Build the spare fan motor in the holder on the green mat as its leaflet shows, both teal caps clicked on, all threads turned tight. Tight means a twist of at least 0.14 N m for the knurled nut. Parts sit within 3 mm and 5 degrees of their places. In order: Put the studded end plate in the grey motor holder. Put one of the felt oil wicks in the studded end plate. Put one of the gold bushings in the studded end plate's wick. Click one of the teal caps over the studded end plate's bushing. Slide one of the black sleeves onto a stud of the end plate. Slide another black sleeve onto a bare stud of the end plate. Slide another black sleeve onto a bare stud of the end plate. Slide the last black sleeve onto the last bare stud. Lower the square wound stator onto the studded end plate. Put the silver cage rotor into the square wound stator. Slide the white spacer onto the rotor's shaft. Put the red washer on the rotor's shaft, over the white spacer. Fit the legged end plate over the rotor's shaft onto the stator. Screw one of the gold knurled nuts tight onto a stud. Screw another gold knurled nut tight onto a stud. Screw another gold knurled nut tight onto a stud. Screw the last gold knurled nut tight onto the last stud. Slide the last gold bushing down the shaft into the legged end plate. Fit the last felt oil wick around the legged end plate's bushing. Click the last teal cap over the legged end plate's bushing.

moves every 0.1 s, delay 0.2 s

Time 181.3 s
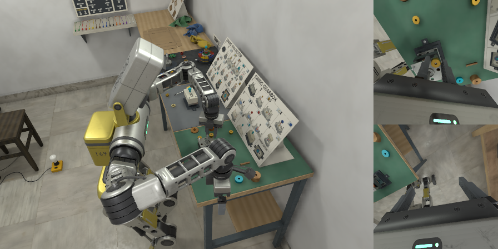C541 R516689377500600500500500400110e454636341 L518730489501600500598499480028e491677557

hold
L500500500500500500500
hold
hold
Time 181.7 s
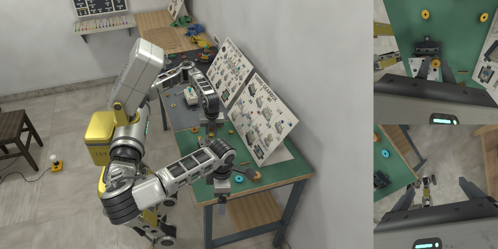C541 R516689377500600500500500400110e454636341 L518730489500600500600500501028e491677556

L500500500500500500471
hold
hold
hold
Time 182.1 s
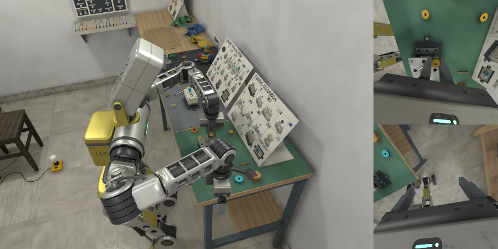C541 R516689377500600500500500400110e454636341 L518730489500600500600500501020e491677556

L500500500500510500500
L500500500500526500500e500496499
L500500500500540500500
L500500500500550500500
L500500500500554500500
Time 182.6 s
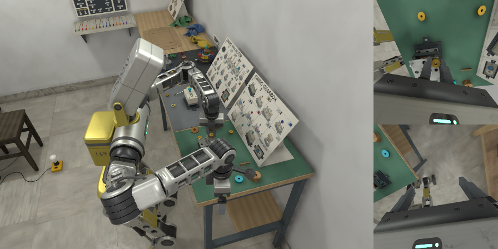C541 R516689377500600500500500400110e454636341 L518730489500600500599500483020e491676556

L500500500500555500500
L499500500500555500500
L499500500500555500500e500499500
L499500500500555500500
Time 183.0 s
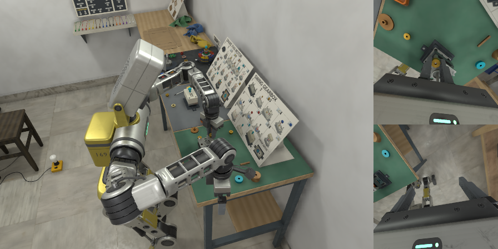C541 R516689377500600500500500400110e454636341 L518730489500600500557500418020e491677556

L499500500500555500500
L499500500500555500500
L499500500500555500500
L499500500500555500500e500500500
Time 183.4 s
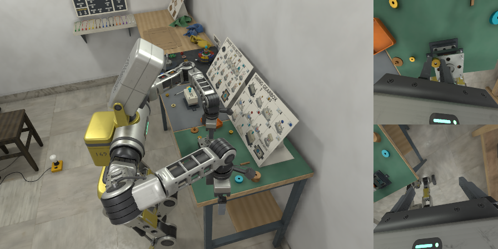C541 R516689377500600500500500400110e454636341 L518730489500600500477500403020e491677556

L499500500500555500500
L499500501500555500500
L500500501500555500500
L500500501500555500500e500500499
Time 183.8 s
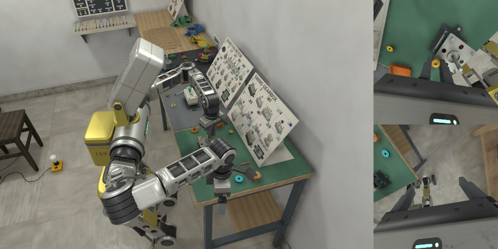C541 R516689377500600500500500400110e454635341 L518730489500600500412500452020e491678556

L500500501500555500500
L500500501500555500500
L500501501500555500500
L500501501500555500500e499498501
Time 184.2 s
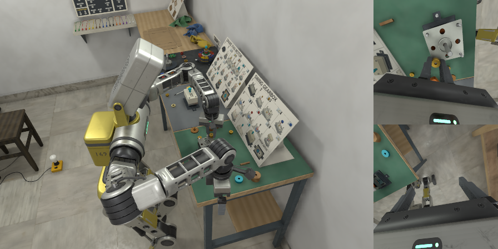C541 R516689377500600500500500400110e454636341 L518730489500600500403500524020e491678556

L500501500500555500500
L500501500500554500500
L500501500500555500500
L500501500500555500500
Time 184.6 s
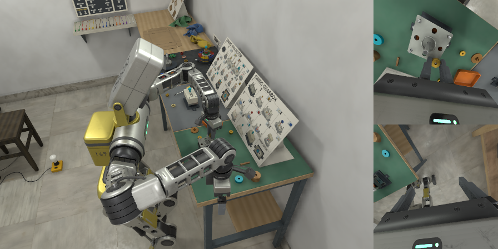C541 R516689377500600500500500400110e454636341 L517730489500600500463500593020e491678556

L500501500500555500500
L500501500500552500500
L500501500500546500500e501499500
L500501500500533500500
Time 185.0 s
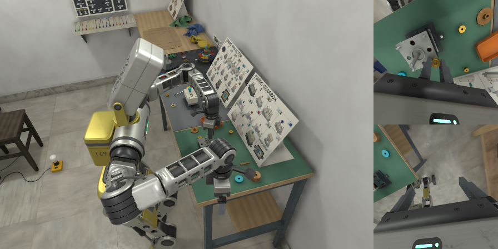C541 R516689377500600500500500400110e454636341 L517730489500600500534500594020e491679556

L500501500500515500500
L500501500500504500500
hold
hold
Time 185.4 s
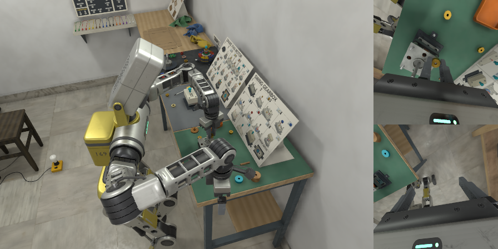C541 R516689377500600500500500400110e454636341 L518730489500600500581500559020e491679556

L500501500500499500510
hold
hold
hold
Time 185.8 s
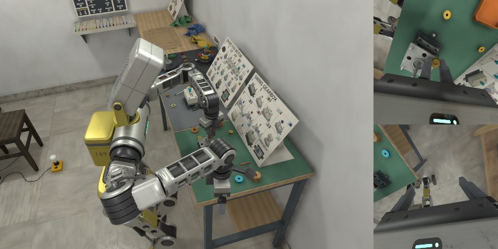C541 R516689377500600500500500400110e454636341 L518730489500600500581500558029e491679556

L500499500500490500500
L500499500500473500500
L500500500500457500500
L500500500500448500500
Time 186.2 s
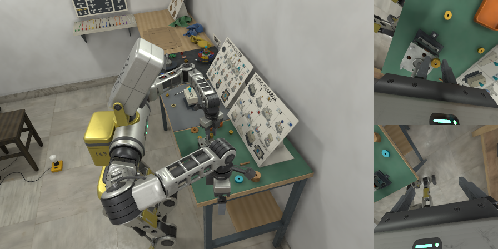C541 R516689377500600500500500400110e454636341 L517730489500600500578500563030e491679556

L500500500500444500500e501497500
L500500500500442500500
L500500500500442500500
L500500500500442500500
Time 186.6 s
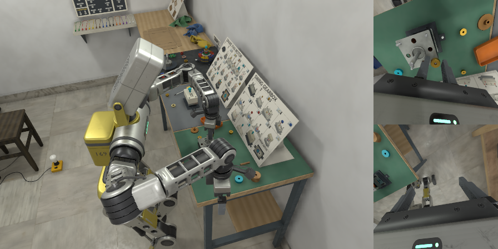C541 R516689377500600500500500400110e454635341 L517730489500600500514500599030e491679556

Re500500501 L500500500500442500500e500497500
L500500499500442500500
L500500500500442500500
L500500500500442500500
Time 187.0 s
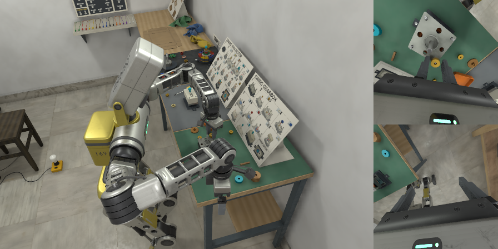C541 R516689377500600500500500400110e454635341 L517730489500600500432500573030e491678556

L500500500500442500500
L500500500500442500500e500496499
L500500500500442500500
L500500500500442500500
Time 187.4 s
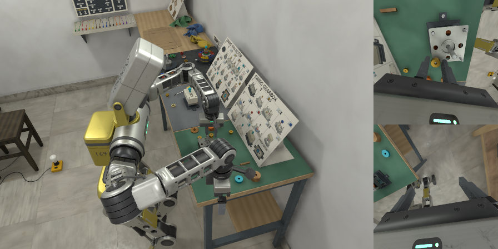C541 R516689377500600500500500400110e454635341 L518730489500600500400500494030e491679556

L500500500500442500500
L500500500500442500500
L500500500500443500500
L500500500500443500500
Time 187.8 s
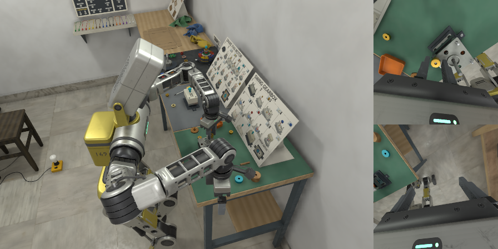C541 R516689377500600500500500400110e454636341 L518730489500600500442500419030e491678556

L500500500501442500500e500495500
L500500500501442500500
L500500500500442500500
L500500500500442500500
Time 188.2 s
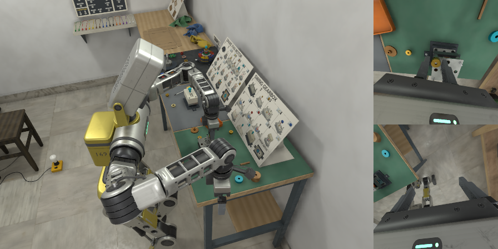C541 R516689377500600500500500400110e454636341 L518730489500600500526500403030e491677556

L500500500500445500500
L500500500500451500500
L500500500500465500500
L500500500500484500500
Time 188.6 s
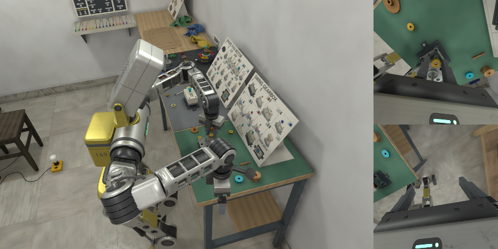C541 R516689377500600500500500400110e454636341 L518730489500600500590500457030e491677556

hold
hold
L500500500500501500470
hold
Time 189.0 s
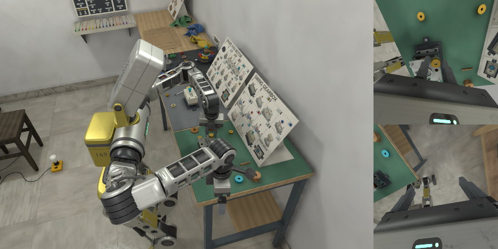C541 R516689377500600500500500400110e454636341 L518730489500600500599500488030e491677556

hold
hold
L500500500500503500500
L500500500500518500500
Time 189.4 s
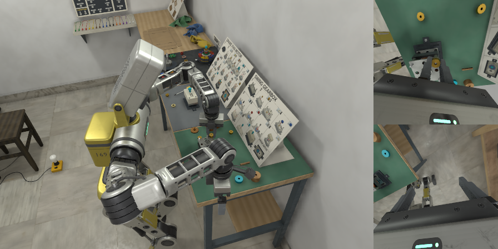C541 R516689377500600500500500400110e454636341 L518730489500600500599500487020e491677556

L500500500500534500500
L500500500500546500500e500498500
L500500500500553500500
L500500500500555500500
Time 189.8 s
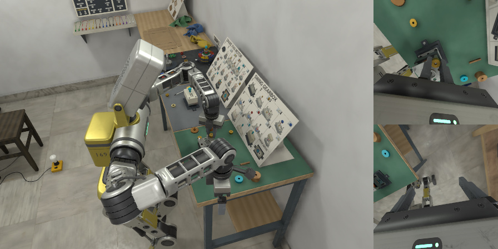C541 R516689377500600500500500400110e454636341 L518730489500600500588500453020e491677556

L500500500500556500500
L500500500500556500500
L500500500500556500500e500500500
L500500500500556500500
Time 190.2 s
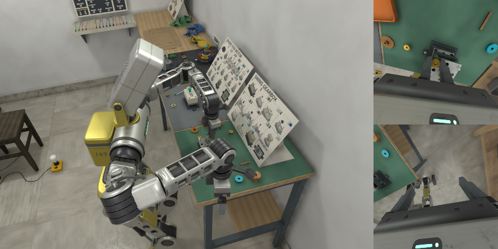C541 R516689377500600500500500400110e454636341 L518730489500600500523500403020e491677556

L500500500500556500500
L500500500500555500500
L500500500500555500500e499498502
L500500500500556500500
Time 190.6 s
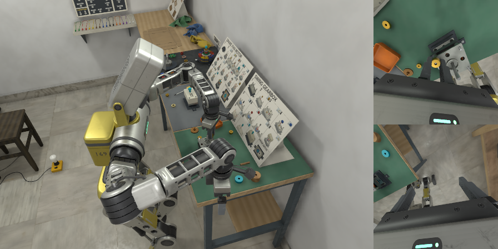C541 R516689377500600500500500400110e454635341 L518730489500600500442500418020e491678556

L500500500500556500500
L500500500500556500500
L500500500500556500500
L500500501500556500500
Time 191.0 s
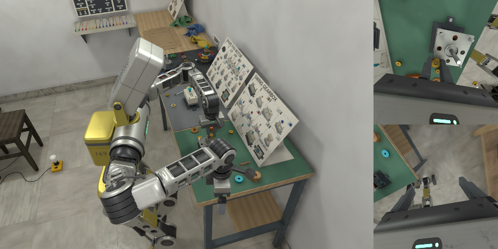C541 R516689377500600500500500400110e454635341 L518730489500600500401500490020e491678556

L500500500500556500500
Re500500501 L500500500500556500500e500498500
L500500500500556500500
L500500500500556500500
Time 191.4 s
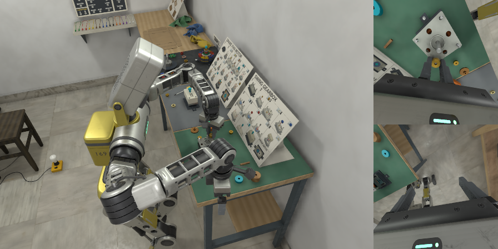C541 R516689377500600500500500400110e454635341 L518730489500600500427500568020e491679556

L500500500500556500500
L500500501500551500500
L499500501501543500500
L499501501501526500500
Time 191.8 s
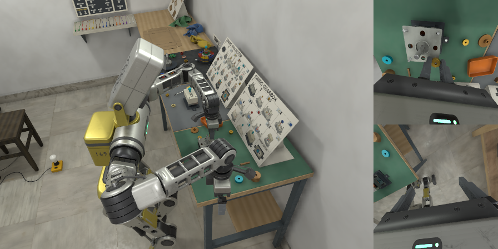C541 R516689377500600500500500400110e454635341 L518730489500600499500501600021e491679556

hold
hold
hold
L500500501500508500500
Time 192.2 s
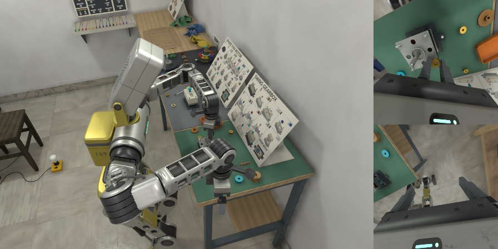C541 R516689377500600500500500400110e454635341 L518730489500600500531500595021e491679556

L500500501500515500500
L500500501500511500500
hold
hold
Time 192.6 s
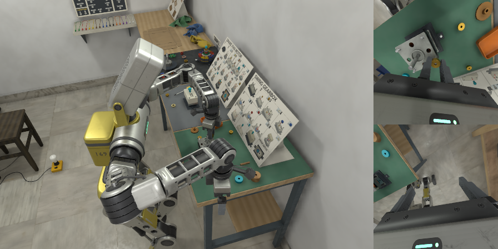C541 R516689377500600500500500400110e454635341 L517730489500600500543500590021e491680556

L501500501500500500510
L501500501500500500508
L500500500
hold
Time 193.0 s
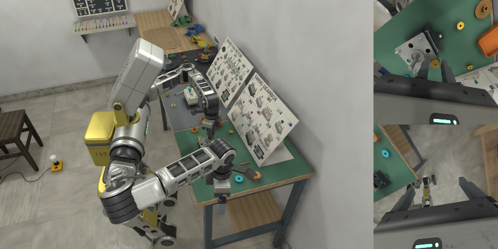C541 R516689377500600500500500400110e454635341 L518730489500600500545500589030e491680556

hold
hold
Re500501500 L500491500500499500506e501492499
L502482501500498500500
L508479508500491500500
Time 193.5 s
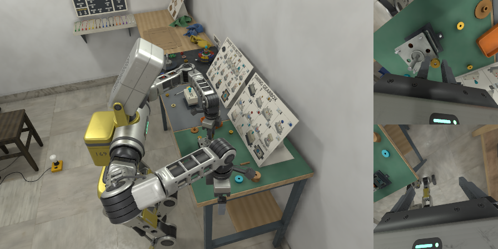C541 R516689377500600500500500400110e454635341 L517730489500600500545500589028e491680556

L515483516500483500500
L521497522500477500500
L524512526500474500500
L525520527500472500500
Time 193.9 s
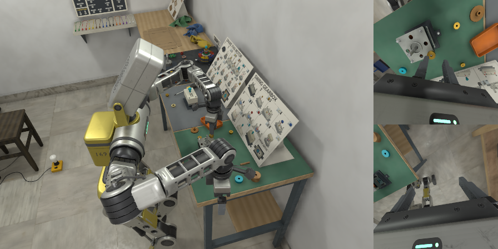C541 R516689377500600500500500400110e454635341 L521722493500600500532500595034e490675558

L525520527500472500500
L525520526500472500500
L525520526501472500500
L526520526501473500500
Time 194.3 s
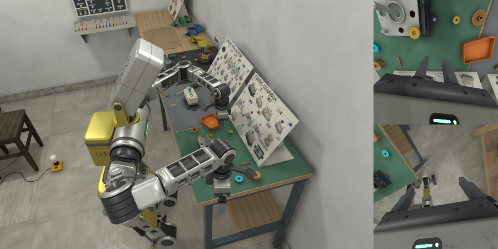C541 R516689377500600500500500400110e454636341 L532729505500600499490501600034e487679561

L525520526500473499500
L522519523500475499500
L518518520500480500500
L511514511500489499500
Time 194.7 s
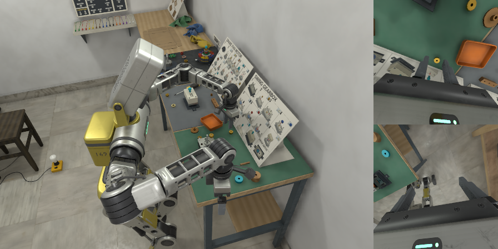C541 R516689377500600500500500400110e454636341 L543738516500600500450500587034e486682562

L503511503
L500506500
L500502500500500500500
hold
